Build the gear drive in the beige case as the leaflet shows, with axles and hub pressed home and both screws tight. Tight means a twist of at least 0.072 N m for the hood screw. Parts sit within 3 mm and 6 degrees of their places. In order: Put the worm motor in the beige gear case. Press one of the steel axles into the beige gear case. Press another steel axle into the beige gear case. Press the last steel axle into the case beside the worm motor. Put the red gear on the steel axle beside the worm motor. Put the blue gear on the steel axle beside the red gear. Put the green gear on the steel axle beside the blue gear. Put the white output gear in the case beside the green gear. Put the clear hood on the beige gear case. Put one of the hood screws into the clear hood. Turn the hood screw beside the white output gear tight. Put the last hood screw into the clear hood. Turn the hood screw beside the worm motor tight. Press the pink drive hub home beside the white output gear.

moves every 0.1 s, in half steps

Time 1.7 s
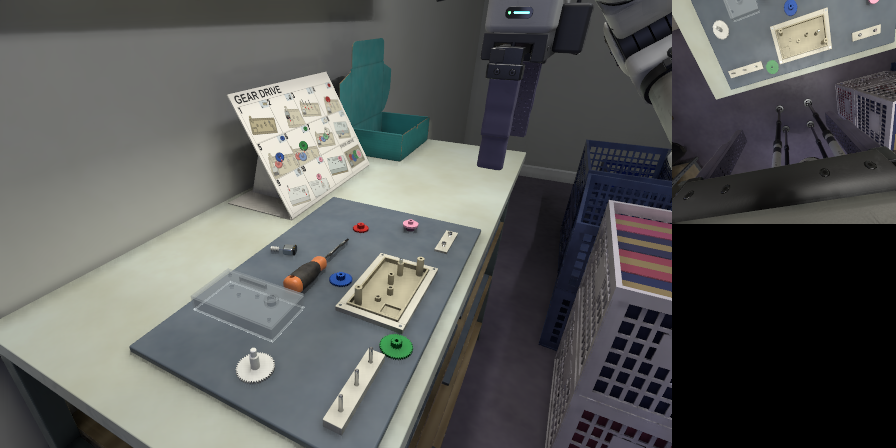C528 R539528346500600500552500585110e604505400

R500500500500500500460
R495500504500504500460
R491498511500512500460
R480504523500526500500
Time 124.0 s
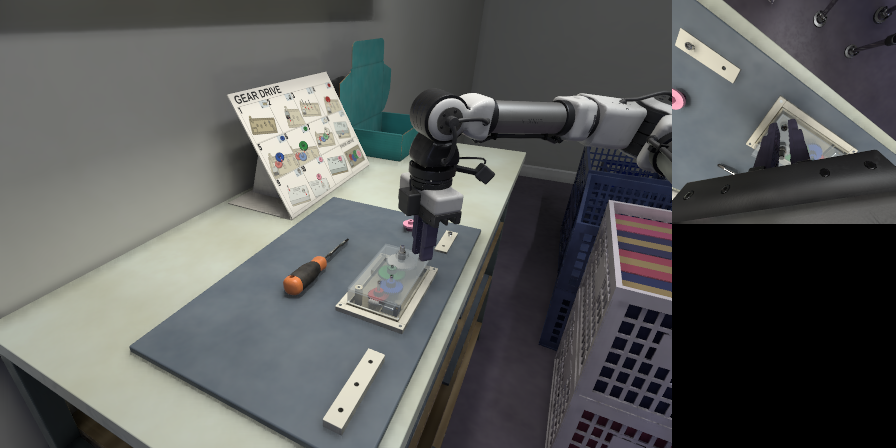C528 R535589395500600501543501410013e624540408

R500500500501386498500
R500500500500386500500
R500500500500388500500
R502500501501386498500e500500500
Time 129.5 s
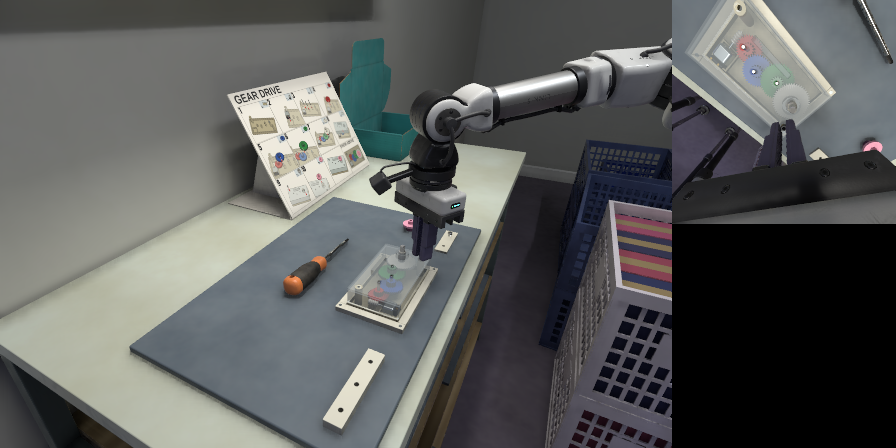C528 R535590396500600501451499587008e624518402

hold
hold
hold
R500500500500490500500
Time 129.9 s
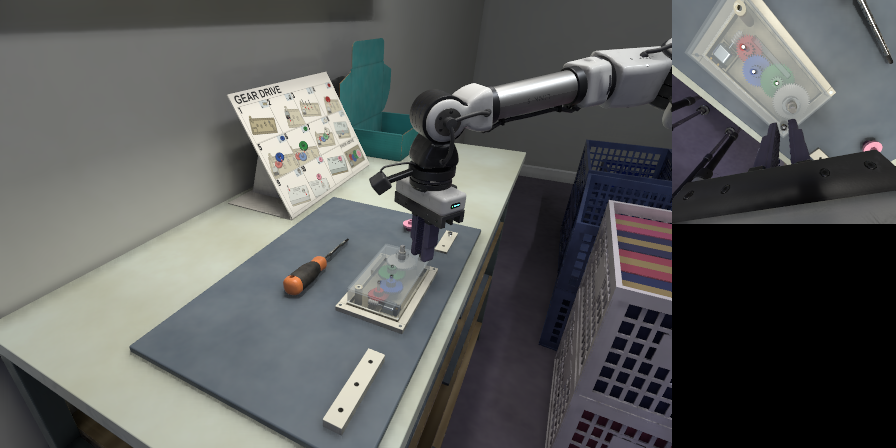C528 R535590396500600501451499587014e624518402

R500500500500450500500
R500500500500408500500
R500500500500390500500e504540512
R500500500500386500500
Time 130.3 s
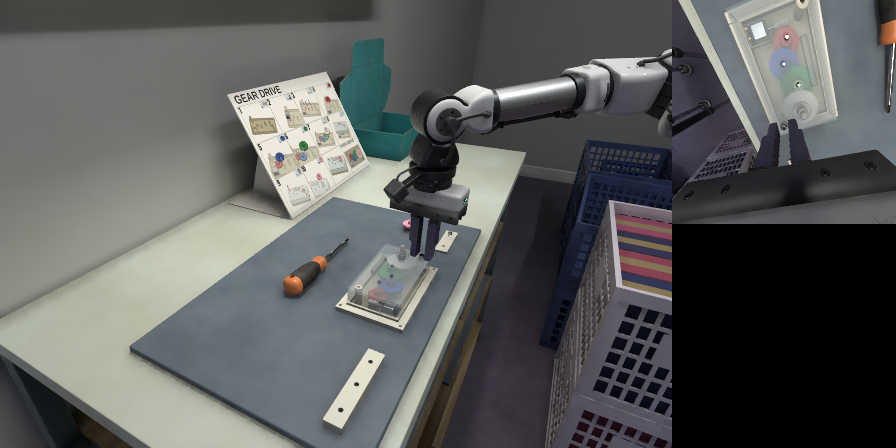C528 R535590396499600501417499556014e625524404

R500500500500386500500
R500500500501386498500
R500500500501386498500
R500500500500386500500e497534508
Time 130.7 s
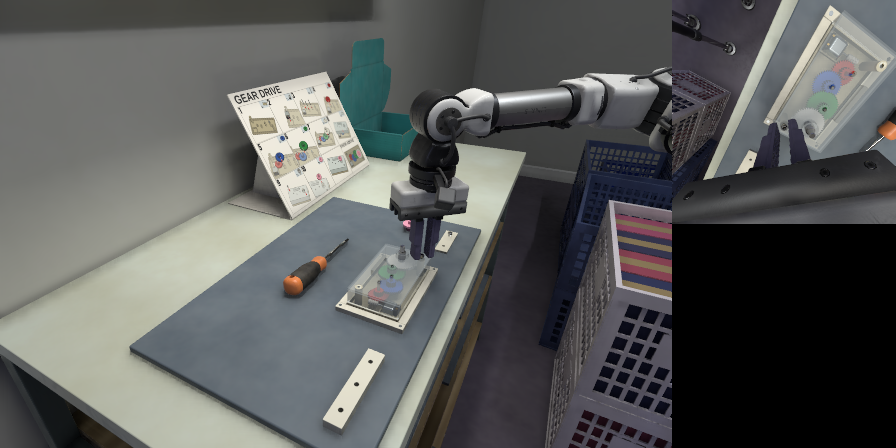C528 R535590395500600501406500466014e625530406

R500500500500386500500
R500500500501386498500
R500500500501386498500
R500500500500386500500
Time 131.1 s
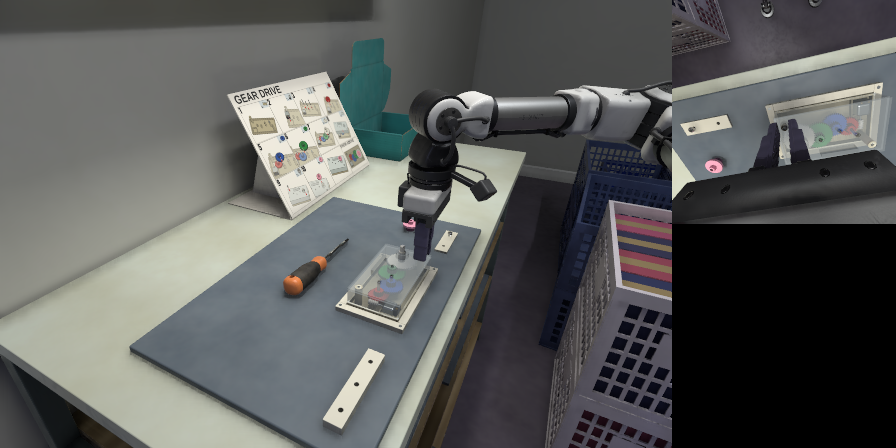C528 R535589395500600501462501407014e624536407

R499500502500386500500
R500500500501388498500e497528505
R500500500501388498500
R500500500500386500500
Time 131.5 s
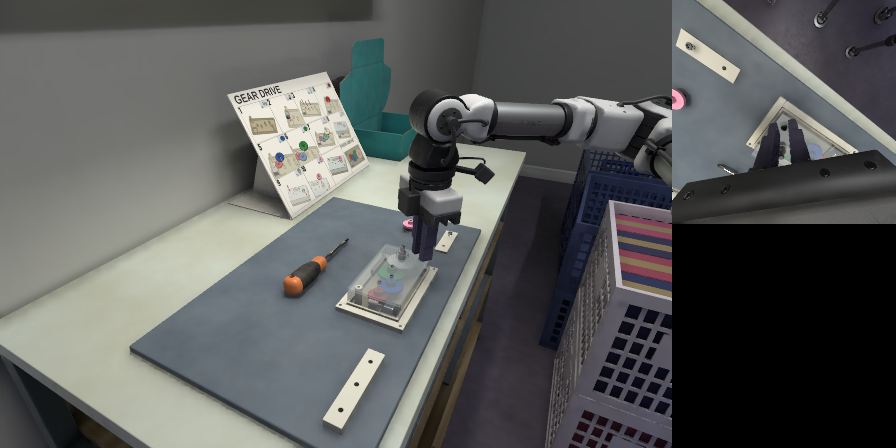C528 R535589395500600501543501410014e623541408

R500500500500386500500
R500500500501386498500
R500500500501386498500e501486498
R500500500501386498500
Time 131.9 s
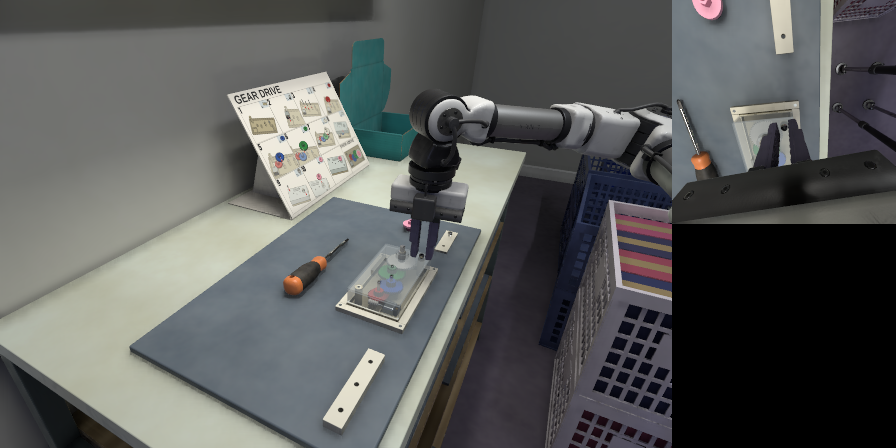C528 R534590395500600501596501472014e623543408

R502500501501386498500
R500500500498386499500
R499500502498386499500
R500500500500386500500e504488498
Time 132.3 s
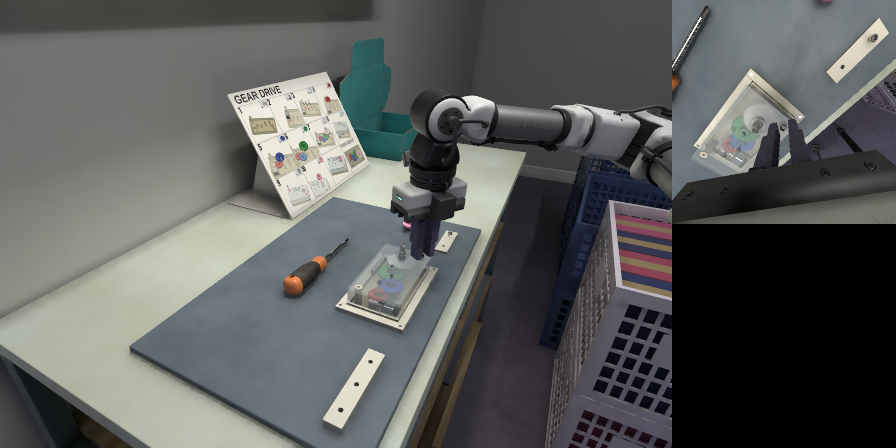C528 R535589396500600501585500553014e623545408

R500500500501386498500e504474498
R500500500501398498500
R498500499500438500500
R500500500500478500500
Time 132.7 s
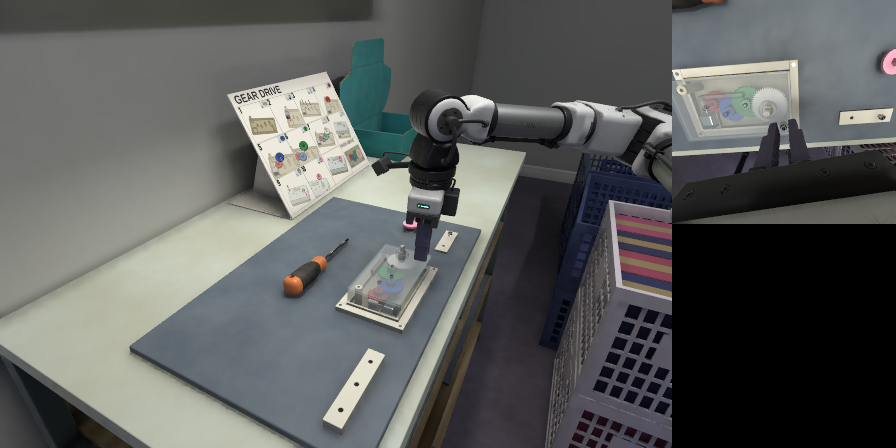C528 R534590395499600501533499595014e624543408

hold
R500500500500500500500
hold
R500500500500500500486
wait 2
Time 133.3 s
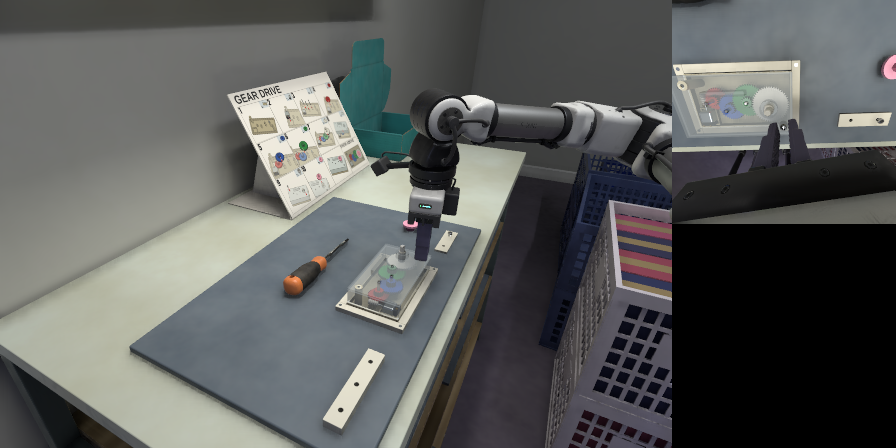C528 R534589395499600501531499595014e624543408

hold
hold
hold
R500500500500512500500
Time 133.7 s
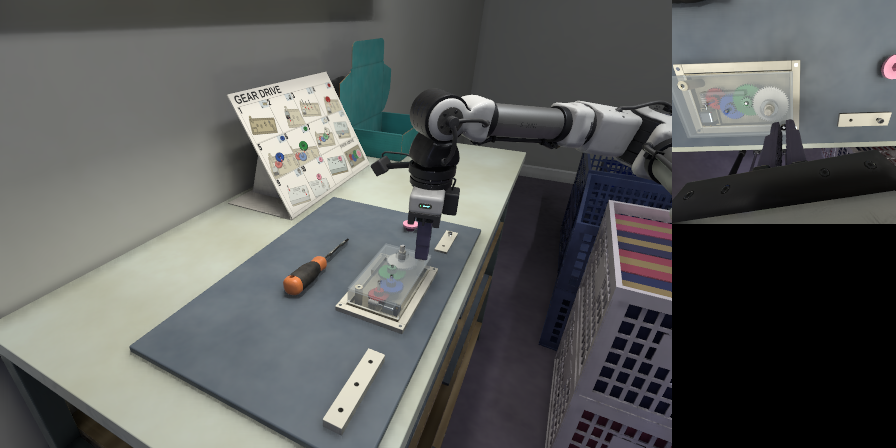C528 R534589395500600501532499595007e624543408

R500500500500552500500
R500500500499590502500
R500500500499610502500
R500500500499614502500
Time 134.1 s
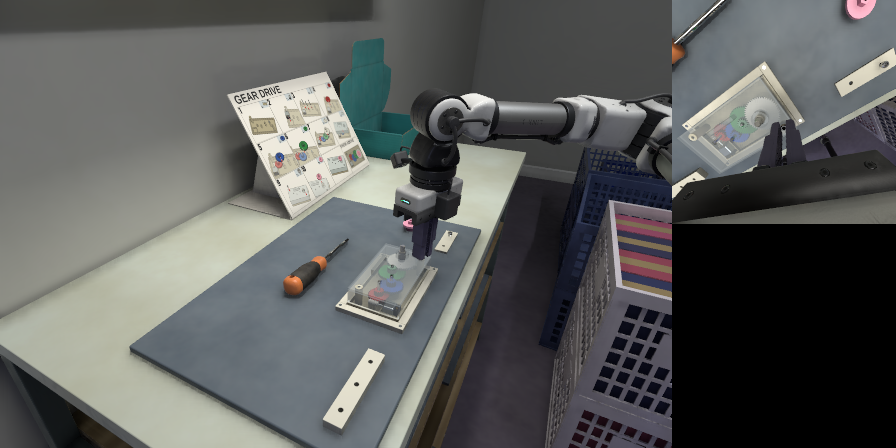C528 R534589396499600501583500556007e624540408

R500500500499614502500
R500500500499612502500
R500500500499612502500
R500500500499614502500
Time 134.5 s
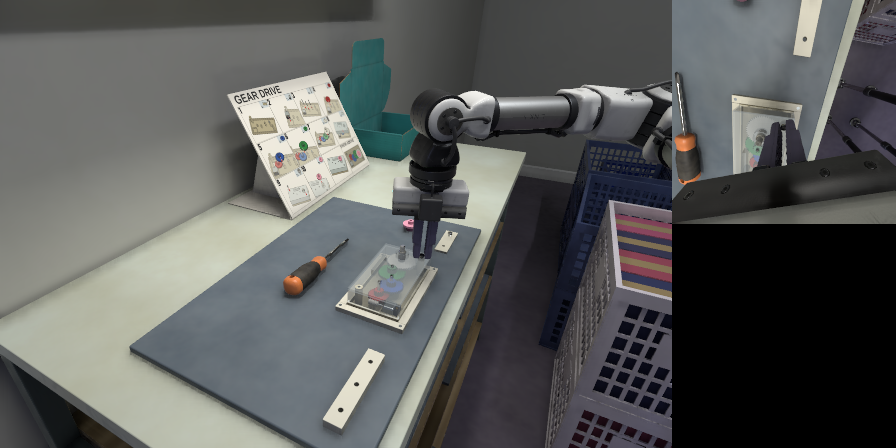C528 R535589396499600501597501476007e625535407

R500500500499614502500
R500500500499614502500
R500500500500614500500
R500500500500614500500
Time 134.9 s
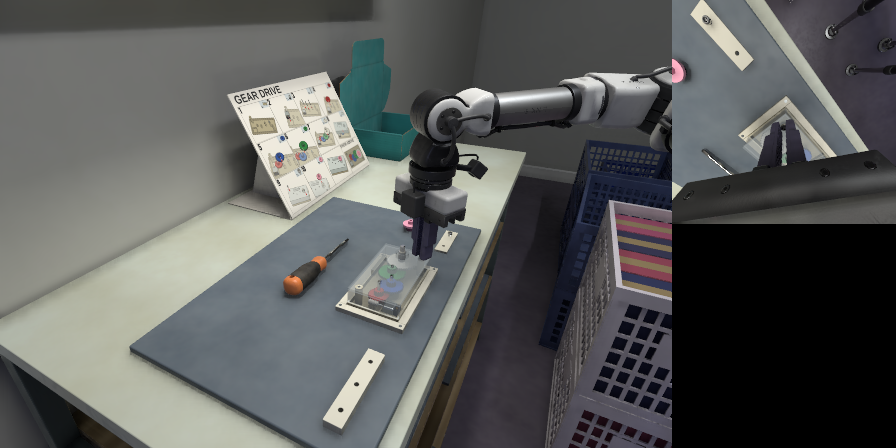C528 R535589396500600501547501412007e625529405

R500500500500614500500
R500502500499614502500
R500502500499614502500
R500502500500614500500
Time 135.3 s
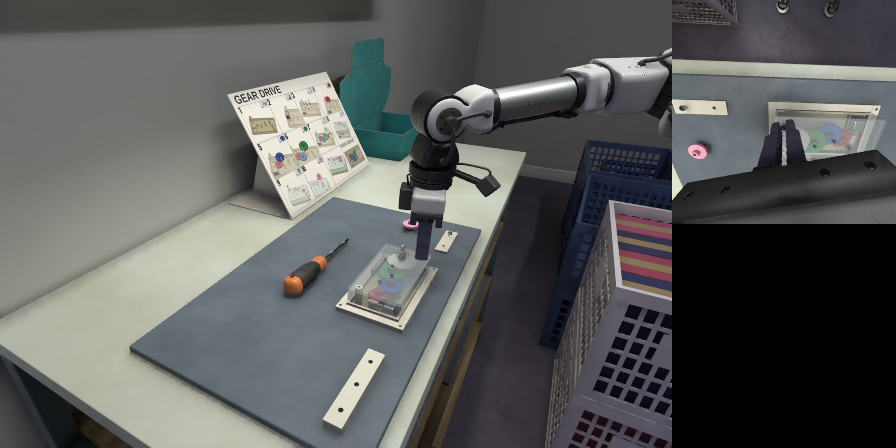C528 R535589396499600501465501406007e625522404

R500500500500614500500e498496499
R500500500500614500500e499504502
R500500500500612500500e497498501
R500500500500612500500e499504502
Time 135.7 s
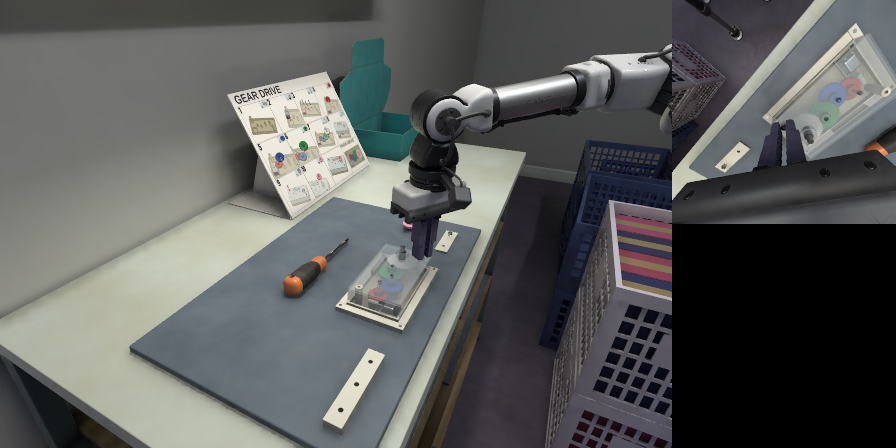C528 R535589396500600501407500462007e624521403

R500502500500606500500
R500500500500596500500e496484495
R500500500500586500500e499502502
R500500500500576500500e501516506
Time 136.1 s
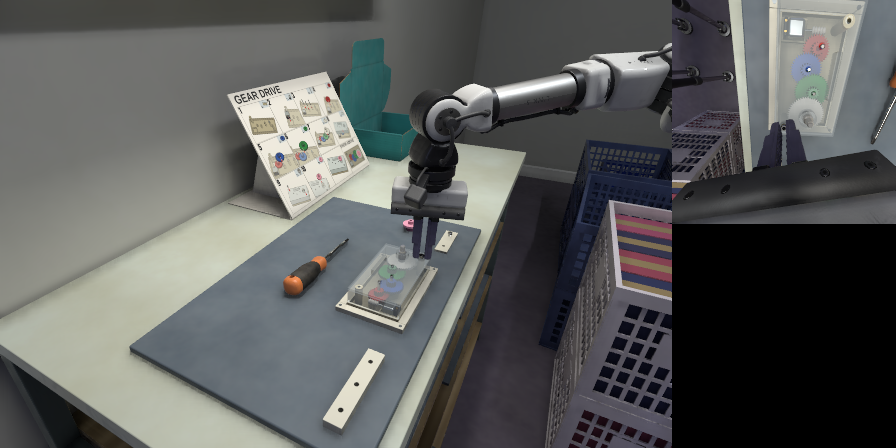C528 R535589396500600501404500529008e624520403

R500500500500472500500e499494497
hold
hold
hold
hold
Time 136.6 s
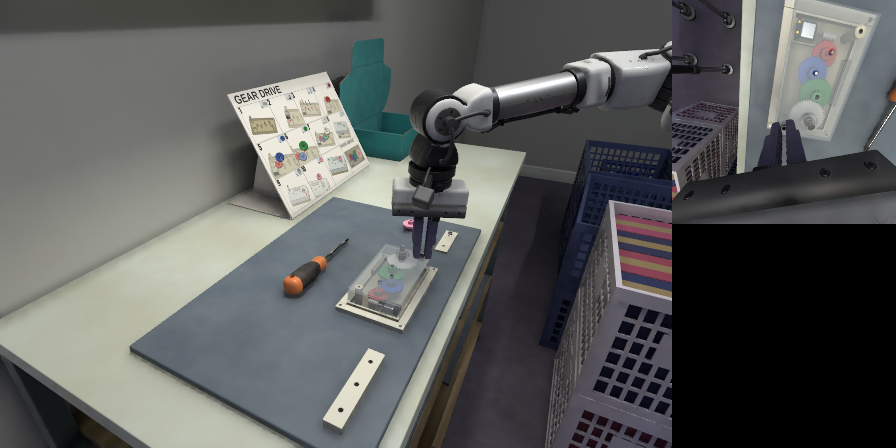C528 R535589396500600501401500510007e624519403

R500500500500530500500e502512504
R500500500500558500500e503520507
R500500500500570500500
R500500500500572500500
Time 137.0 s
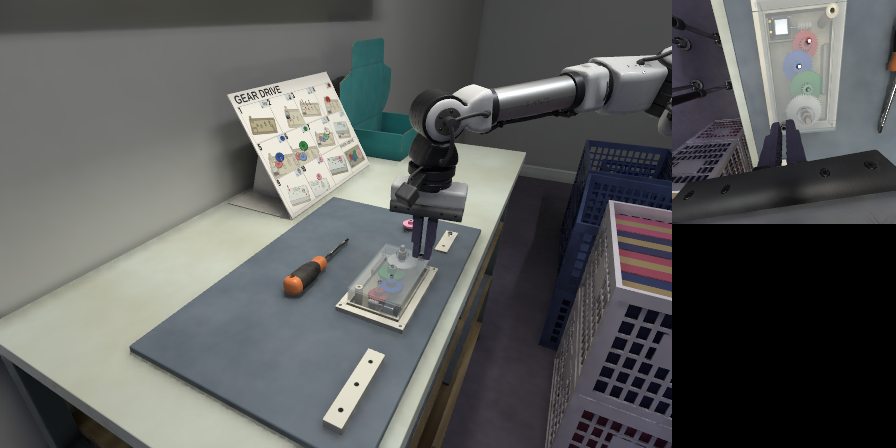C528 R535589396500600501409500542007e624521403

R500500500500572500500
R500500500499566502500
R500500500500542500500
R500500500500516500500
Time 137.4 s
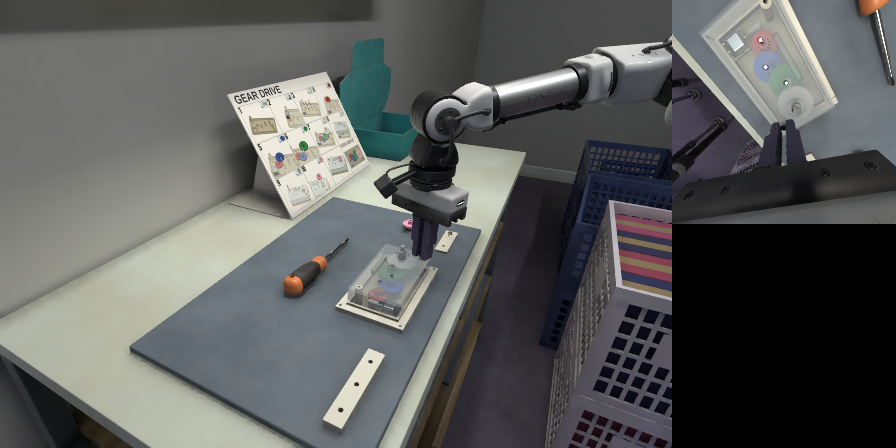C528 R535589396500600501435499576007e624517402

hold
hold
R500500500500500500513
hold
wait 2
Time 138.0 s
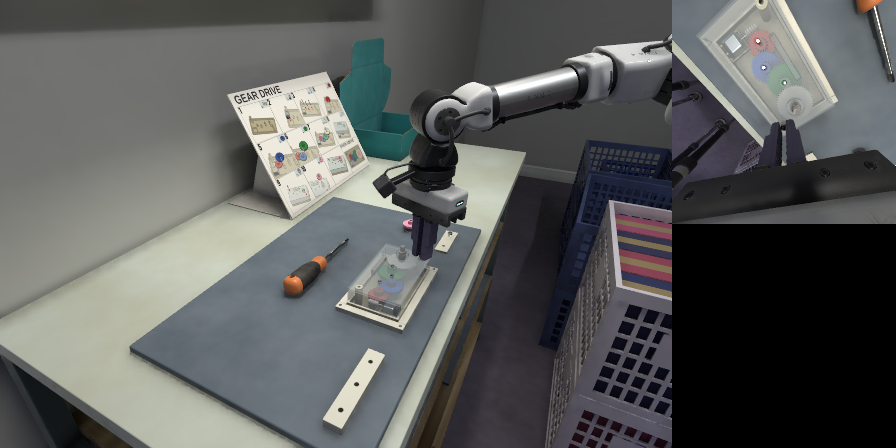C528 R535589396500600501437499578008e624516402

hold
hold
R500494500
R500482500
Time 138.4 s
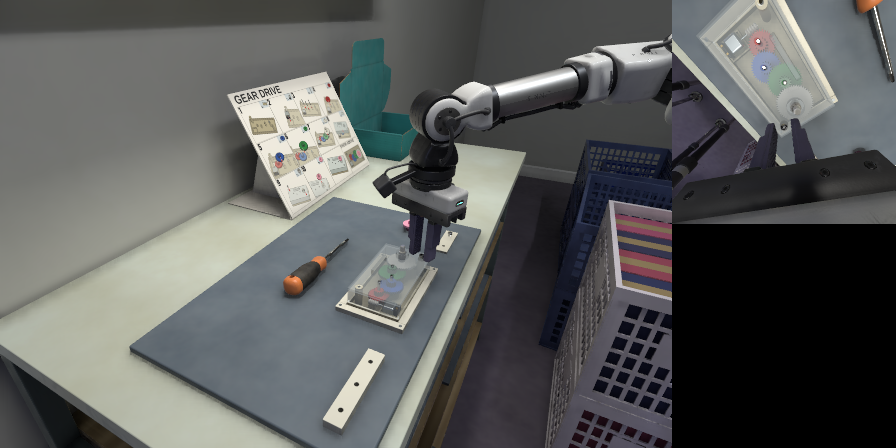C528 R535589396500600501437499578020e624516402

R502478501500496500500e506498499
R502482504500488500500e507504500
R506488509500476500500e509510501
R509490515500462500500
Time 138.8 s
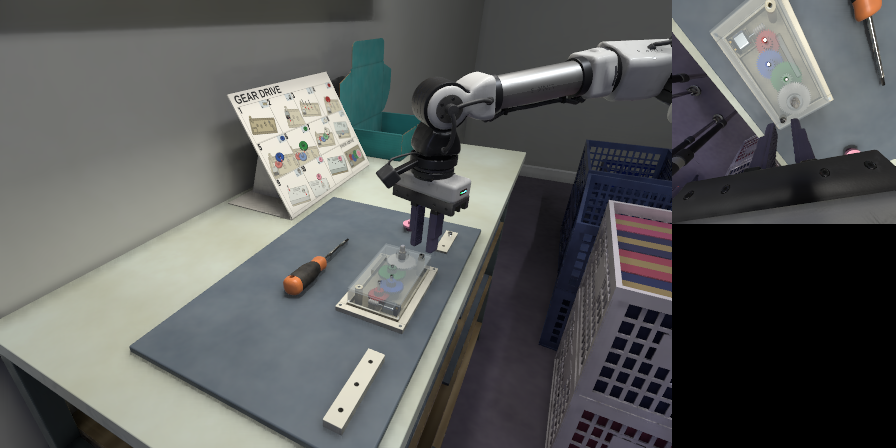C528 R535585397500600501430499572020e625517401

R513492520500444500500
R516494527500428500500
R518494531500418500500
R521496533500410500500
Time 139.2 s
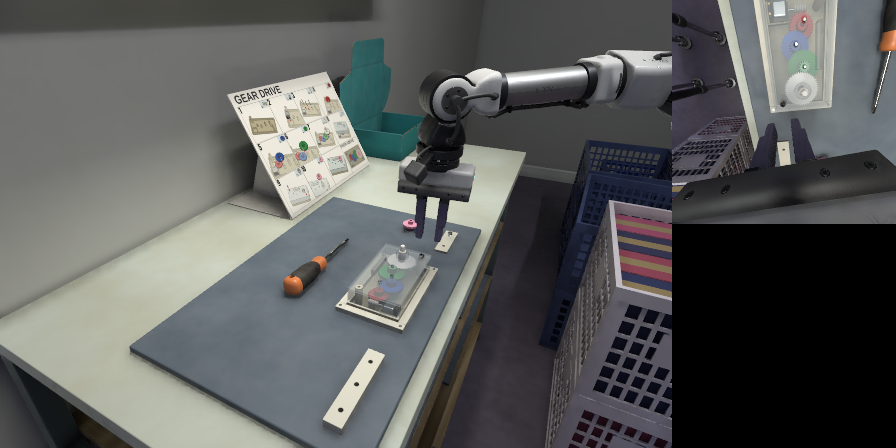C528 R538583402499600501405499530020e629522402

R521498533500406500500
R520498535500406500500
R521500533500406500500e518540502
R523502534500406500500
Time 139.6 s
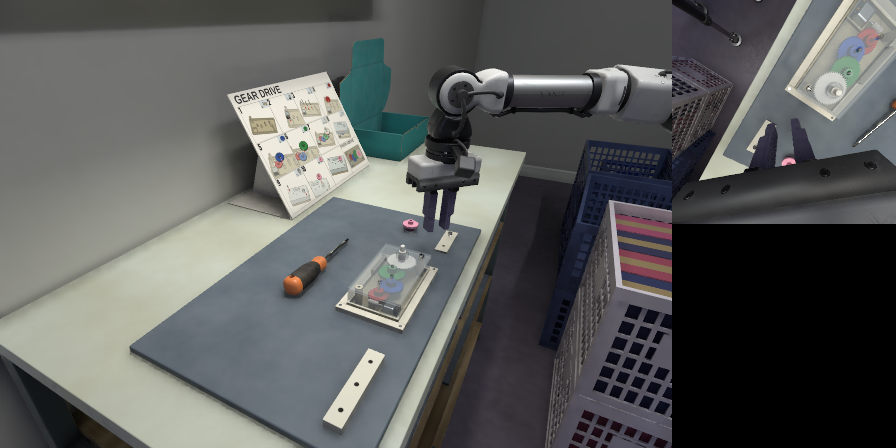C528 R543583408500600500405500470020e634530402

R522502536500406500500
R521502533500406500500
R521504533500406500500
R521506533500404500500
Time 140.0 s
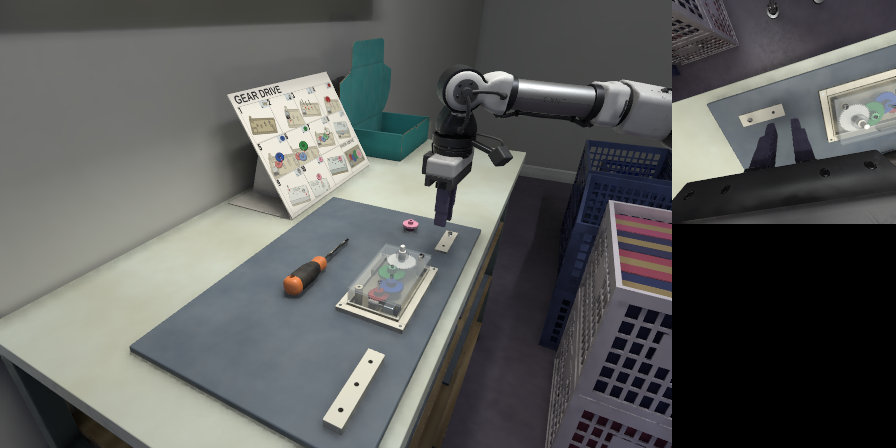C528 R547584415500600499446499416020e637536402

R520508535500404500500
R520508535500406500500
R521508533500410500500
R519510529502416501500e513490492
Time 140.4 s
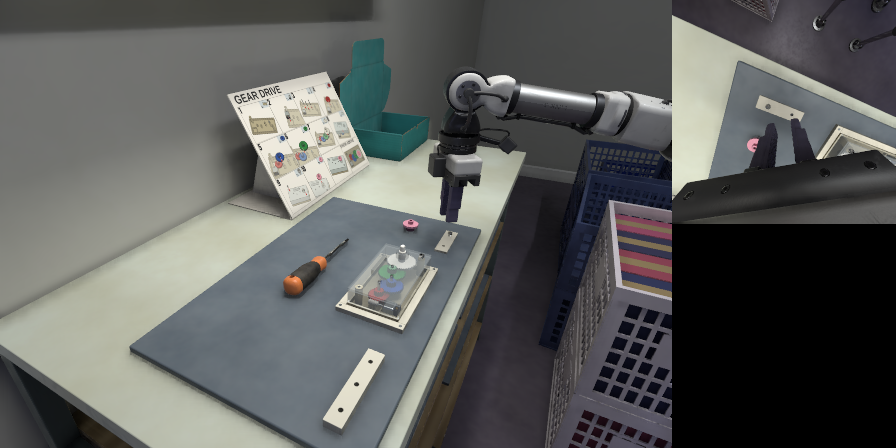C528 R553585423500600499520499402020e639541401

R517510525502428501500e513488492
R513510520500442500500e511500495
R509512515500458500500
R505514511500472500500
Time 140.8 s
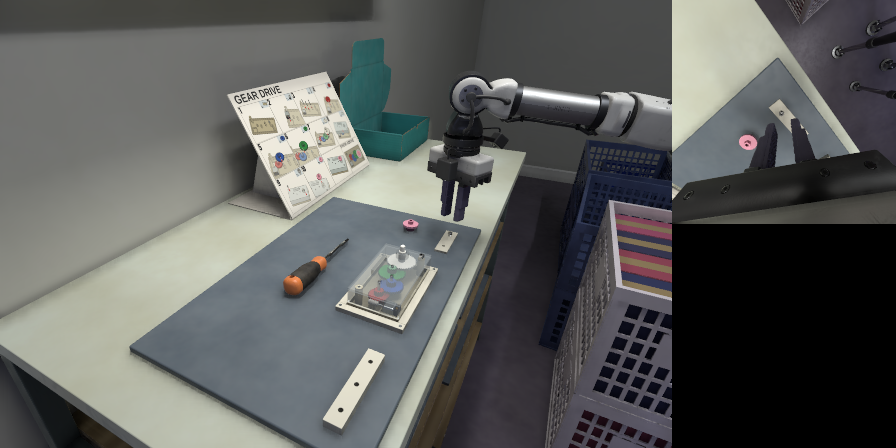C528 R556588428500600500560500420020e641540400

R504512505500486500500
R502510501
R500508500
R500504500500500500500
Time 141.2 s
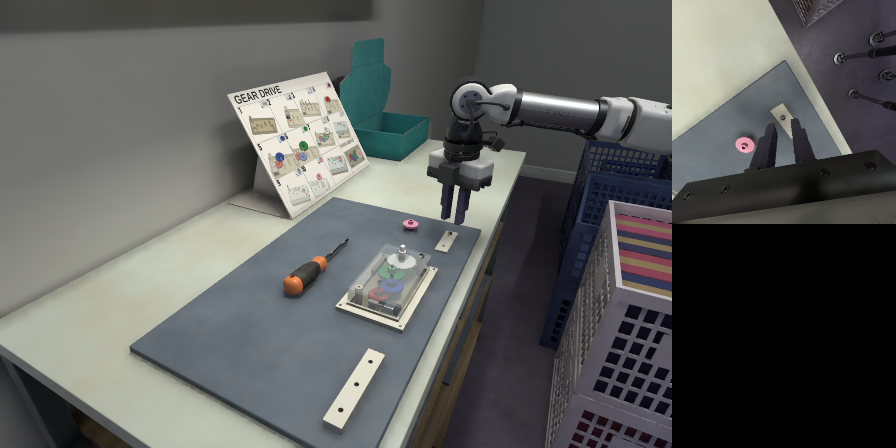C528 R556590429500600500565499424020e641542400

R500502500
hold
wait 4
R500510500502500501500
R497520501503500499500
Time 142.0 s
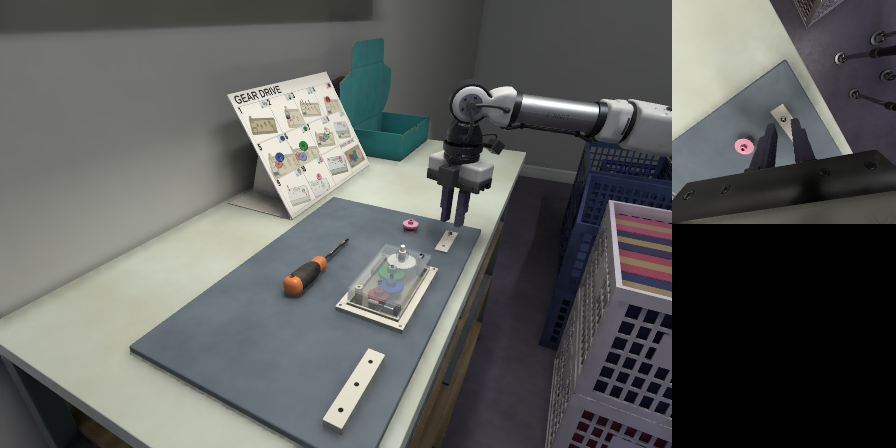C528 R556592429500600500565500424020e641542400

R497528501
R500528500
R501524498
R500516500
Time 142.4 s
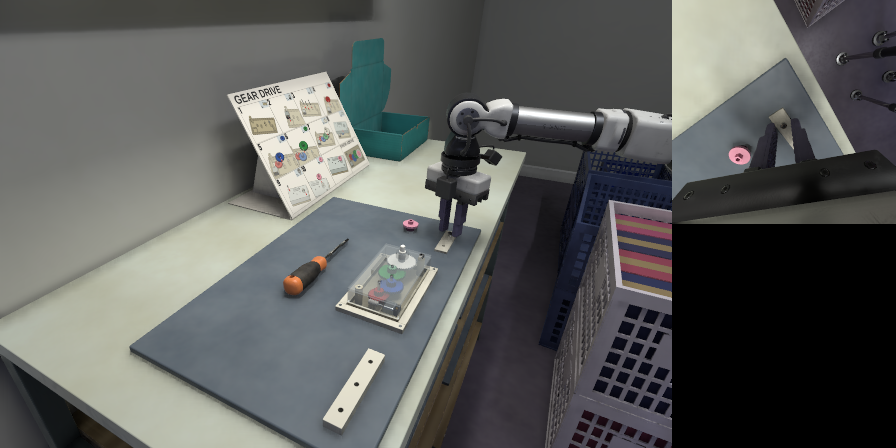C528 R556596429501600501565500424020e641545400

hold
hold
R500500500
hold
R500500500500500500480
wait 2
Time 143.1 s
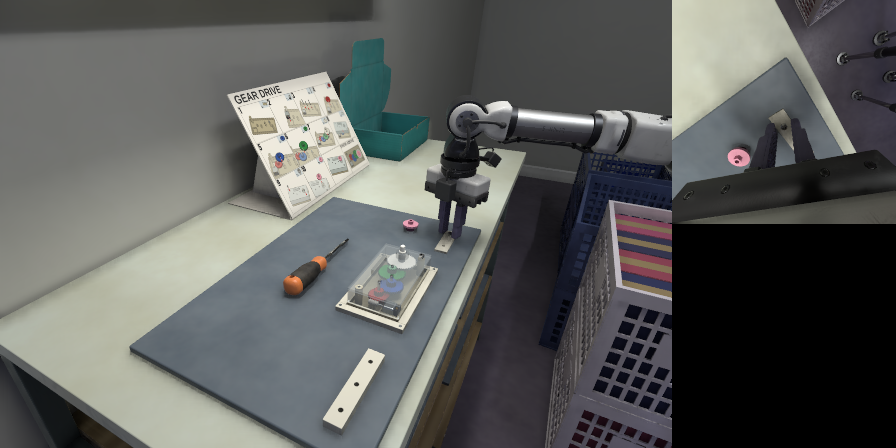C528 R556597429501600501565500424016e641545400

hold
hold
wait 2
R500492500
R500480500500498500500
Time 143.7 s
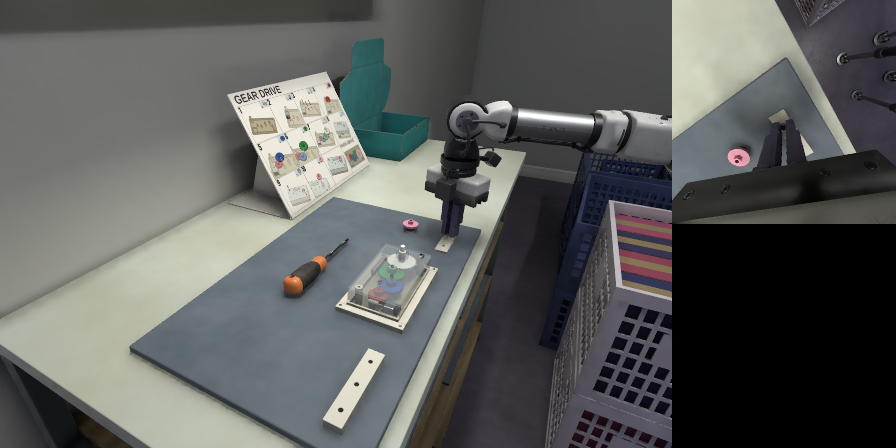C528 R556597429501600501565500424008e641545400

R496468495500492500500
R489460488500484500500
R478458476500468500500
R468462465500452500500
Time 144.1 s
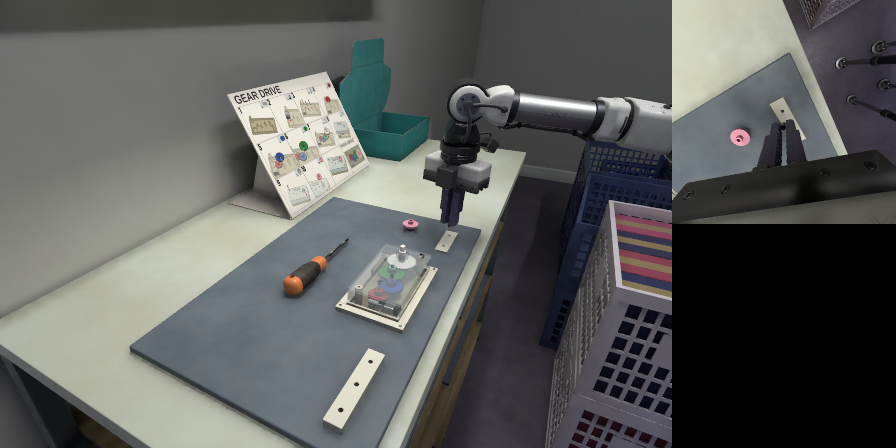C528 R553589426500600501574500433008e640541401

R457464450500436500500
R448466441500424500500
R440470434500414500500e453484520
R438474430499408502500e448468516
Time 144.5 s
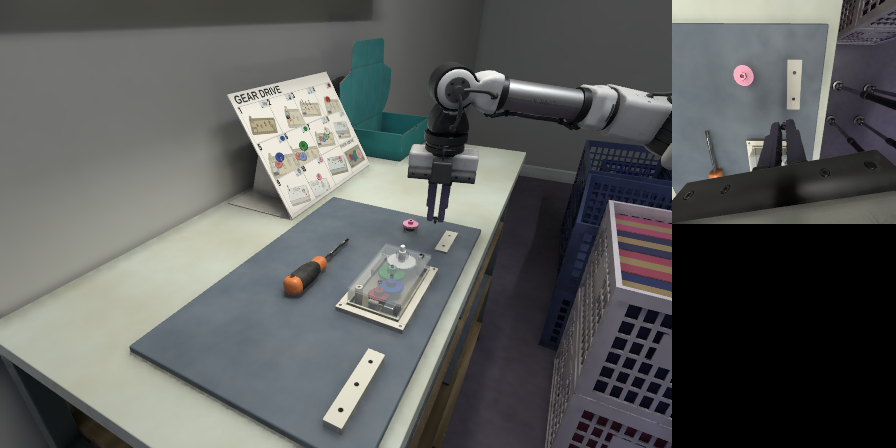C528 R542582414500600502598500481008e631538405

R438478428499406502500e441472516
R436480429500406500500
R436486429500408500500
R436490429500408500500
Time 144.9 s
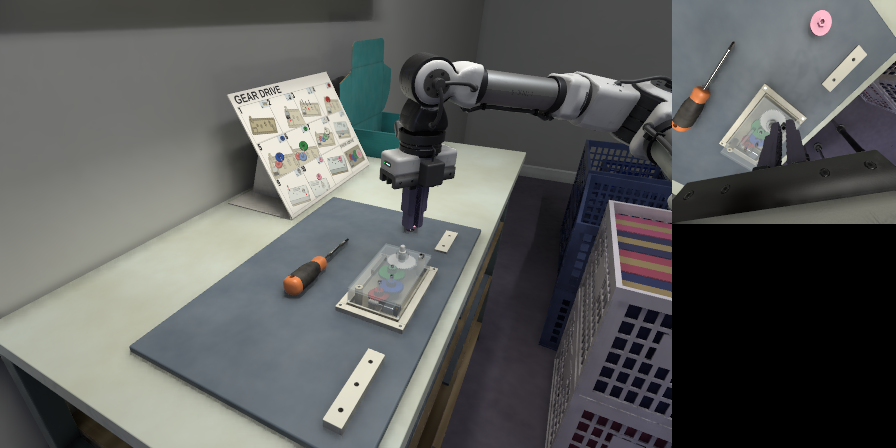C528 R529578399499600501588500548008e618534409

R436494429497406501500e424498514
R438498430498408499500e423478507
R442506435500414500500e426484504
R448512441499422502500
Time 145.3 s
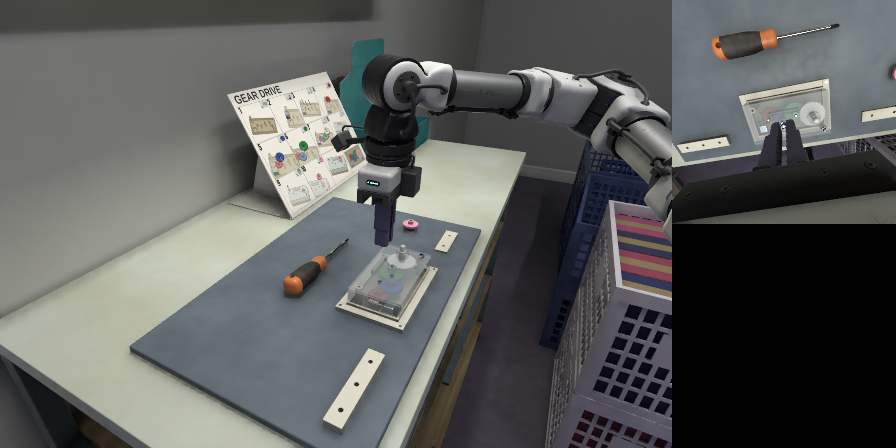C528 R515577384500600500539500592008e601532411

R457518452499436502500
R467522464499452502500
R477528473500468500500
R487532484500480500500
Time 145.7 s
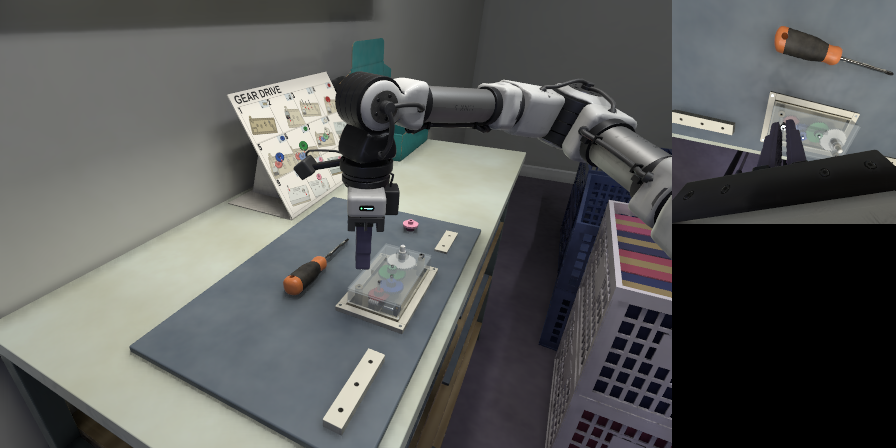C528 R508582376499600499502501600008e591536412

R493526493500490500500
R498514499
R500506500
hold
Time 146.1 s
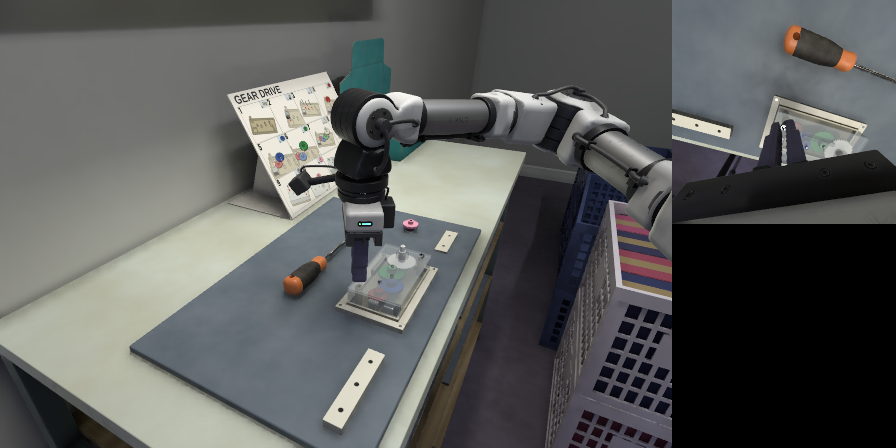C528 R507586375499600499497501600008e589538412

hold
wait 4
R502502501
R503506502502500501500
R505510503
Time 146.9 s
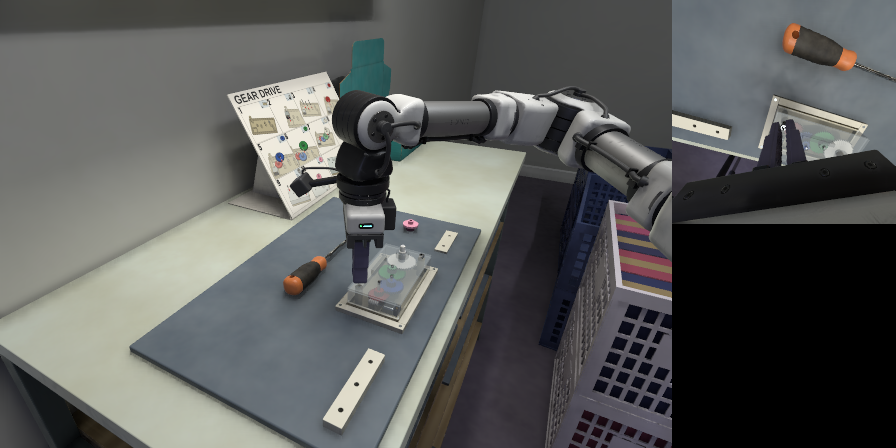C528 R507587375499600500497500600008e590538412

R503512502
R500512500
R498510499
R500508500
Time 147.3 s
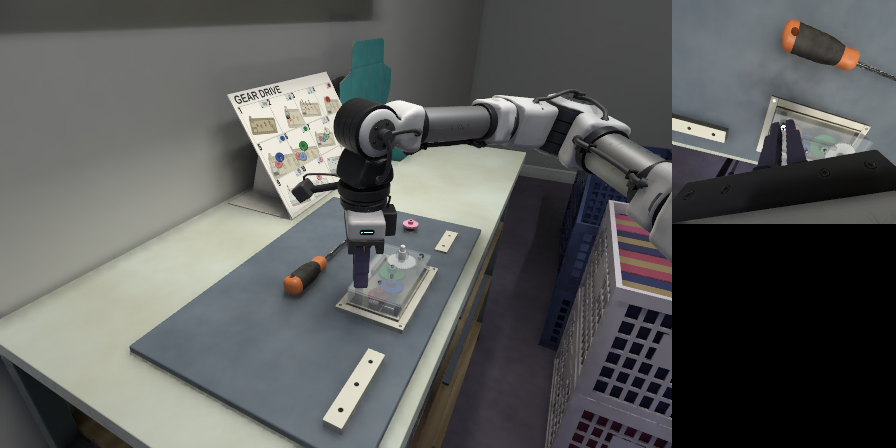C528 R507589376499600500497500600008e590539412

hold
R500500500
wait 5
R500500500498546499500
R500500500498592499500
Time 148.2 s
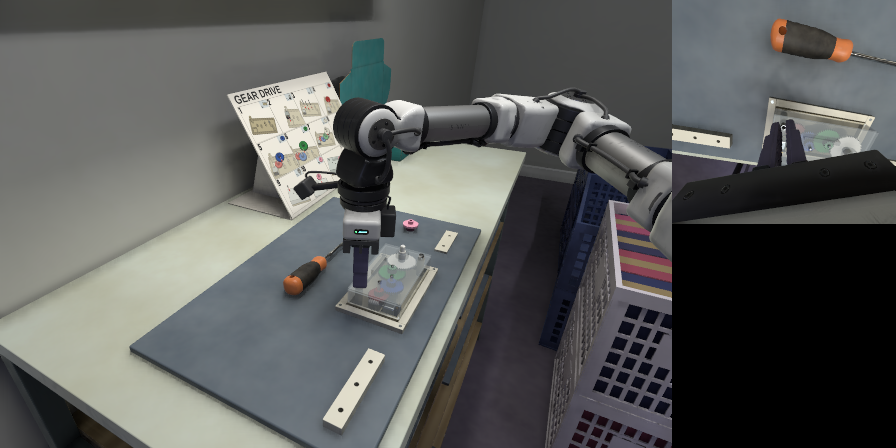C528 R507589376499600500520500598008e590539412

R500500500498612499500
R500500500500614500500
R500500500498614499500
R500500500498614499500
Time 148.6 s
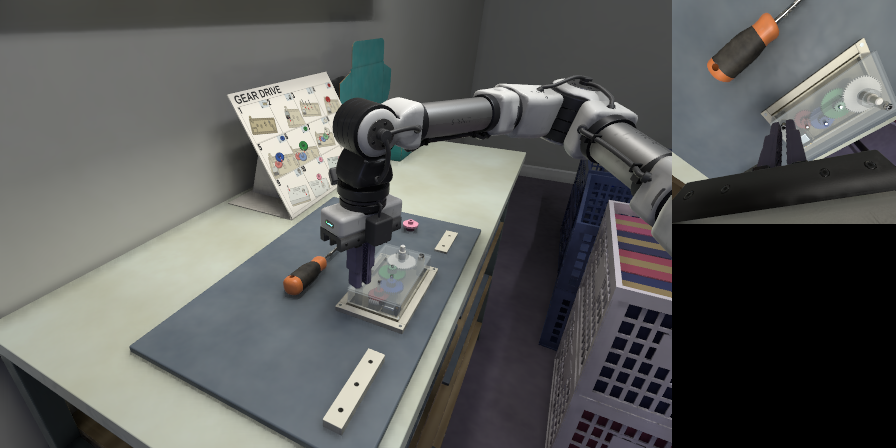C528 R507589375499600499586501551008e591534411

R502502501498614499500
R502502501500614500500
R503502499498614499500
R503502499499614497500
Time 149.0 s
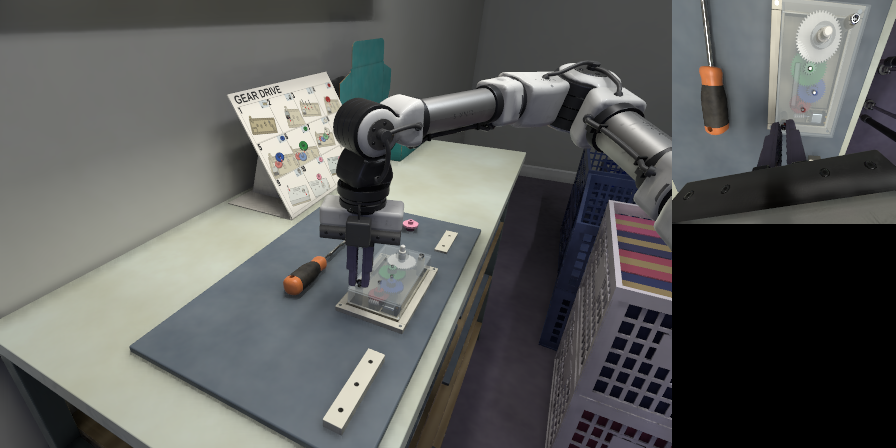C528 R507589375498600499595501470008e592528410

R503502499499614497500
R504502501499614497500
R504502501498612499500
R504502501498612499500e502488497
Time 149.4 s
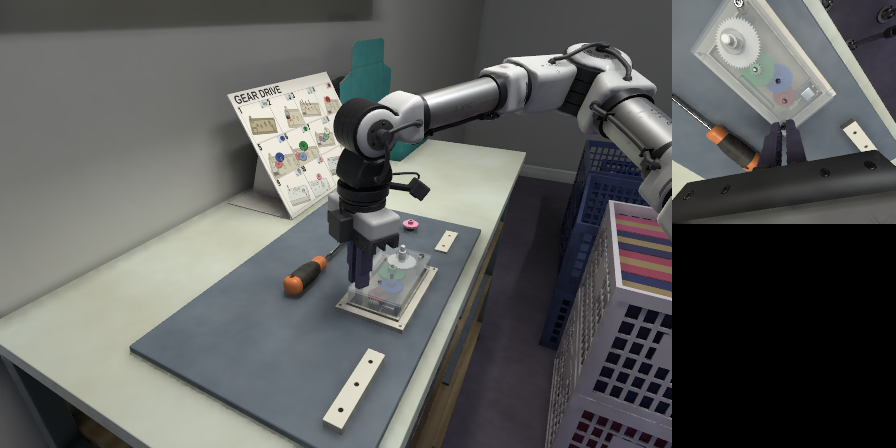C528 R507589376498600500542501409008e592521408

R506502499499614497500e502500501
R506502499498614496500
R506502499497614498500e497508501
R506502499497614498500e501508503
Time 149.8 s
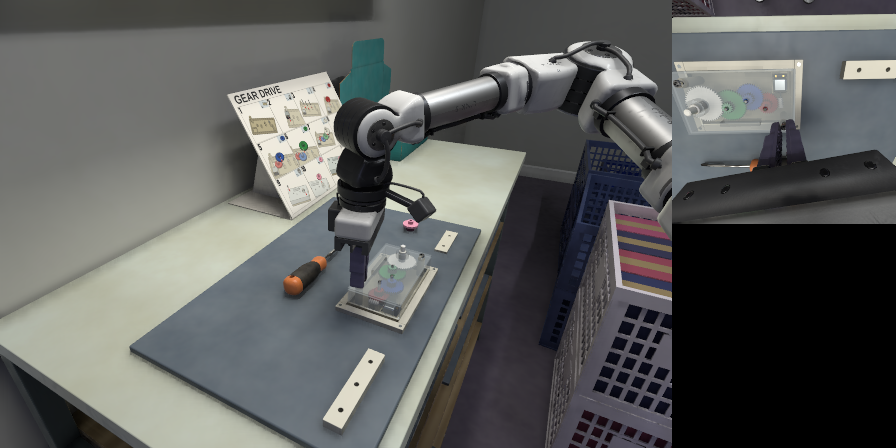C528 R507589376498600500470500404008e592521408

R504502498498614496500
R505502496499614497500e497500501
R505502496498614499500e499508502
R505502496497614498500e500500500
